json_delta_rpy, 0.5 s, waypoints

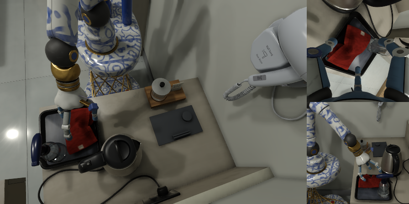R 472 -138 96, 48 -16 -86, 14 -96 26, 110, tips 0 -63 147, 54 31 147, -54 31 147. Base. Camera 659 7 673, -33 23 -92, 26 96 14

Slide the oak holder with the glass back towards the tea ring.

{"arm": {"position": {"x": -4.0, "y": 39.2, "z": 75.8}, "rotation": {"roll": 3.7, "pitch": 0.1, "yaw": -2.5}, "grip": 0.82, "thumb": {"thumb_x": 0.0, "thumb_y": -2.7, "thumb_z": -0.1}, "index": {"index_x": 3.5, "index_y": 1.7, "index_z": -0.2}, "middle": {"middle_x": -3.1, "middle_y": 1.7, "middle_z": -0.2}}, "base": {"forward": 0.0, "left": -0.2, "turn_left": 0.0}}
